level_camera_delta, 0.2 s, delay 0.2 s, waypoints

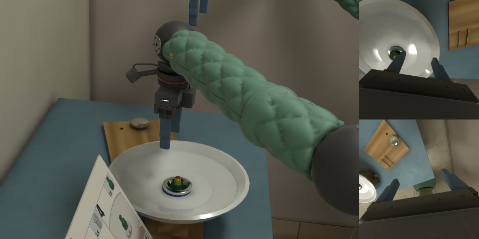R 77 453 1463, 0 100 0, 26 0 97, 110. L 16 596 1060, 0 100 0, 26 0 96, 67. Camera 765, 3 47 88, 100 -6 0

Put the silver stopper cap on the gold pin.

R500499499500500500500 L476506599501500500500
